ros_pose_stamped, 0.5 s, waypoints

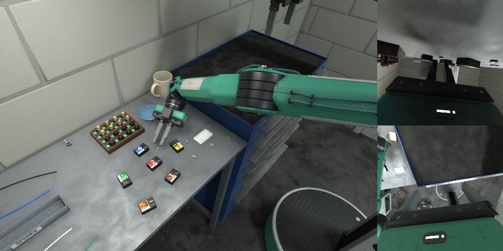R 568 108 1243, 0 0 -100, 0 -100 0, 110. L 683 541 926, -30 81 -50, -94 -35 -1, 16. Camera 260 849 1545, 47 -51 -72, -72 -70 3
right_pose: {position: {x: 0.5682, y: 0.1077, z: 1.2426}, orientation: {x: 1.000, y: 0.000, z: -0.001, w: 0.001}}
right_gripper: {position: 0.1100}
left_pose: {position: {x: 0.6829, y: 0.5406, z: 0.9263}, orientation: {x: -0.712, y: 0.492, z: 0.408, w: 0.290}}
left_gripper: {position: 0.0160}

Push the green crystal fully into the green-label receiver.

right_pose: {position: {x: 0.5679, y: 0.1079, z: 1.2425}, orientation: {x: 1.000, y: 0.000, z: 0.000, w: 0.000}}
left_pose: {position: {x: 0.6807, y: 0.5450, z: 0.9132}, orientation: {x: -0.708, y: 0.499, z: 0.406, w: 0.293}}
